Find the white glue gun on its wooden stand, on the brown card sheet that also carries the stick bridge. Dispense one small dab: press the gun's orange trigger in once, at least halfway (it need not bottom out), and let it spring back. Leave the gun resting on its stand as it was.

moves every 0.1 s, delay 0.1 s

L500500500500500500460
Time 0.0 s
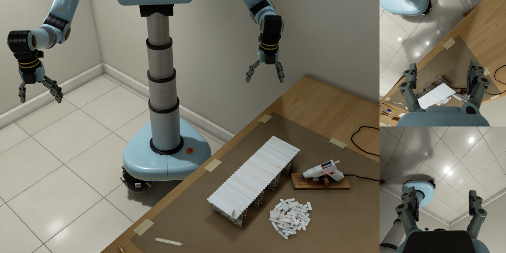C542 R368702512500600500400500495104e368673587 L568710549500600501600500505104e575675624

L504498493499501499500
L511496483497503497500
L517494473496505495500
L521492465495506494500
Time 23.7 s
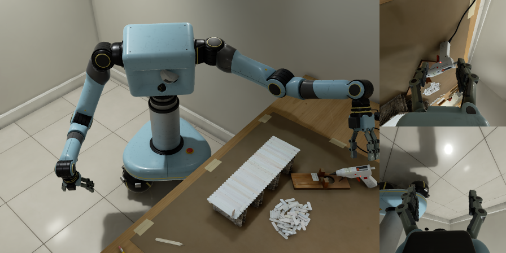C542 R368844527498595531400500495104e368793590 L645736473510580441541443429064e587720559

L497494500511506486500
L497494499511506486500
L496495499511506487500
L496495498511506487500
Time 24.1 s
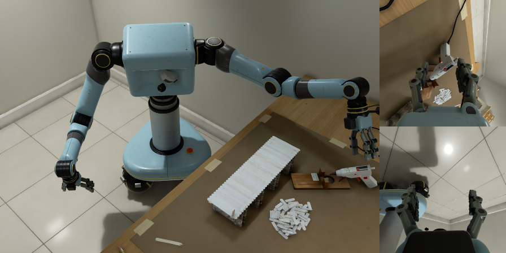C542 R368844527498595531400500495104e368793590 L644734472522586453523449417064e583715554

L497496497511506486500
L497496497511506486500
L496497497511506486500
L496497496511506486500
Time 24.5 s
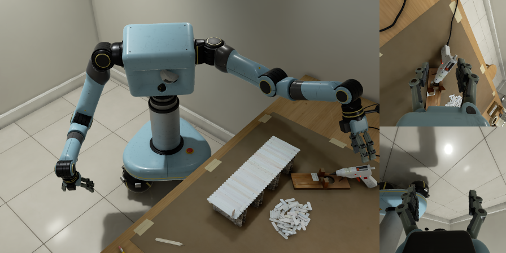C542 R368844527498595531400500495104e368793590 L643733471536587465505461408064e577713549

L496499495511506487500
L495499494510506487500
L495501494510506486500
L496503494511506487500
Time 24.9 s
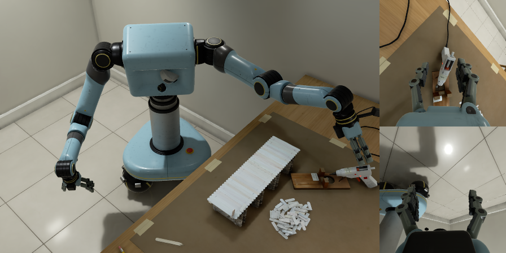C542 R368844527498595531400500495104e368793590 L641733469550583475490477403064e571714545

L496503494510505488500
L496503494509505489500
L496506494508505490500
L496508494506504491500
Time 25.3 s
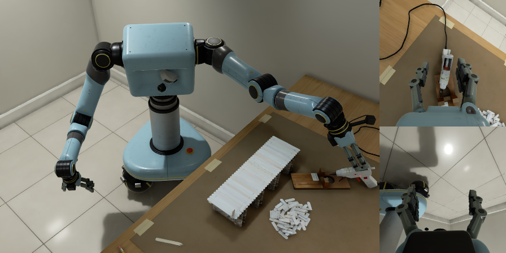C542 R368844527498595531400500495104e368793590 L639735466562577482480493402064e566715542

L497512494504502494500
L497517495502501497500
L497517496
L499516498
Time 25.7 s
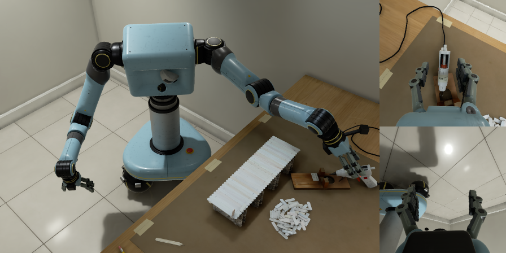C542 R368844527498595531400500495104e368793590 L638742463566573484477499403064e564720541

L499509500
L500504501
hold
hold
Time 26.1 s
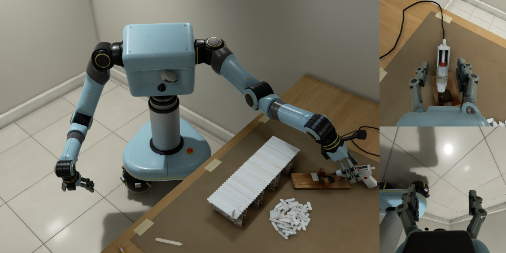C542 R368844527498595531400500495104e368793590 L638745463566573483477498403064e565722541

L500499500
hold
hold
L500500501500500500460
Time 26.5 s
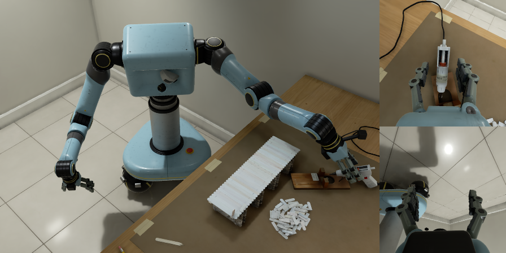C542 R368844527498595531400500495104e368793590 L638745463566573483477498403064e564722541

L500500501500500500460
L500499500500500500460
L500499500500500500461
hold
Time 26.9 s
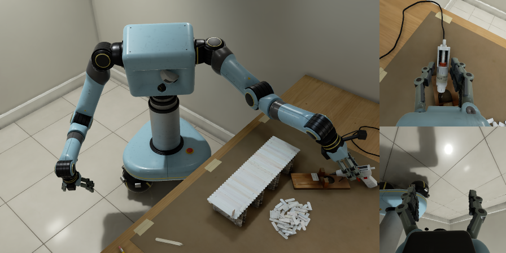C542 R368844527498595531400500495104e368793590 L638745463566573483477498403026e564722541

hold
hold
hold
hold
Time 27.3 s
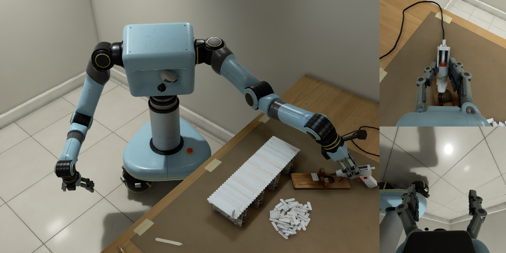C542 R368844527498595531400500495104e368793590 L638745463566573483477498403025e564722541

hold
L499496501
L498489501
L494481500
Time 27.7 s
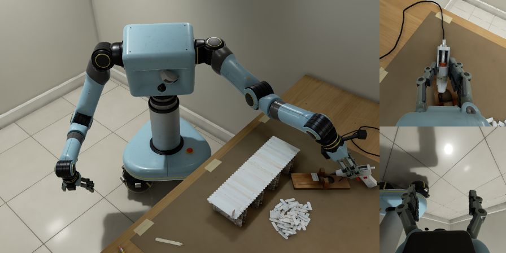C542 R368844527498595531400500495104e368793590 L637743463566574484477499403025e564721541

L487476501
L479477502500498499500
L471482502501494498500
L466488502501490497500
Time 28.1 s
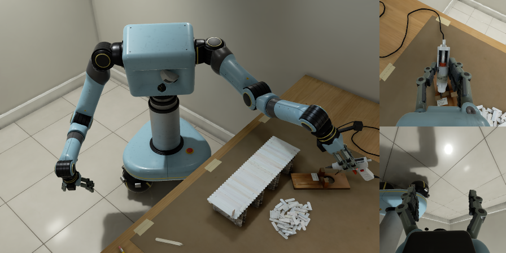C542 R368843527498595531400500495104e368793590 L629734464567573486481499402025e560722539

L465494503500487495500
L468501503500487495500
L471508503501488496500
L477511503501491497500
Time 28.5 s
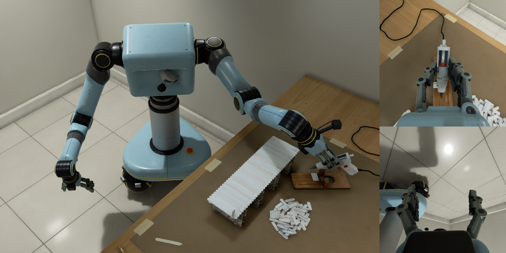C542 R368844527498595531400500495104e368793590 L615735464573568499499500400025e551724535

L482514502
L488515501500498500500
L493514501
L496511500
